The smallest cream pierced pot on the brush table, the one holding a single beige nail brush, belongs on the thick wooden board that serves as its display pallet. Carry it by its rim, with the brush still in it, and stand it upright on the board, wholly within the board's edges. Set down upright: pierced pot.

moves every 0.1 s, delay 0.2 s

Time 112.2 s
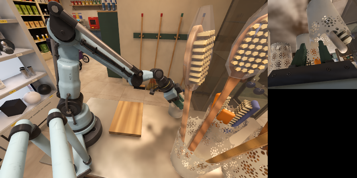C536 R563591341568573491521493598035

R500500500500500499465
hold
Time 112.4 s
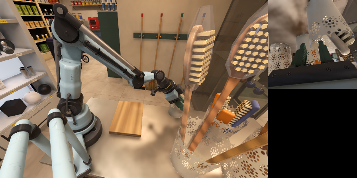C536 R564592341568573491521493598035

hold
hold
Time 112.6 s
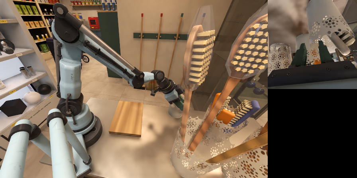C536 R564592341568573491521493598035

hold
hold
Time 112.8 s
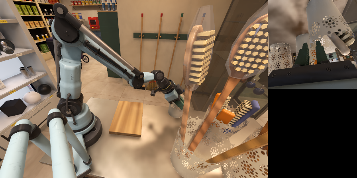C536 R564592341568572491521493598015

hold
hold
